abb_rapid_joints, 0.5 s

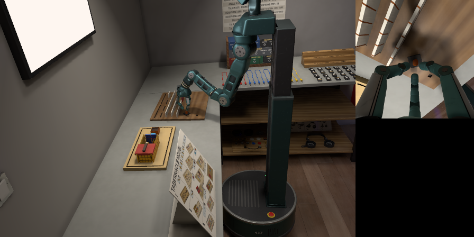R joints 26 15 110 19 -88 156, 472 -153 68, 0 0 -100, -100 -6 0, 24, tips 0 -20 152, 18 10 152, -17 10 153. Torso joints 665. Base. Camera 107 1624 992, 21 -85 -48, -98 -17 -11
MoveAbsJ [26.1,15.0,109.7,18.6,-88.4,156.1], vmax, fine, tool0;
g_MoveTo 23.6;
Set_thumb [0.0,-20.3,152.3];
Set_index [17.6,10.2,152.3];
Set_middle [-17.0,9.8,152.6];
Set_torso [664.6];
Set_base [0.0,0.0,0.0];

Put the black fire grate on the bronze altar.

MoveAbsJ [26.0,15.0,109.5,18.1,-88.3,155.8], vmax, fine, tool0;
g_MoveTo 24.0;
Set_thumb [0.0,-19.9,152.6];
Set_index [17.6,9.8,152.9];
Set_middle [-17.4,9.9,152.7];
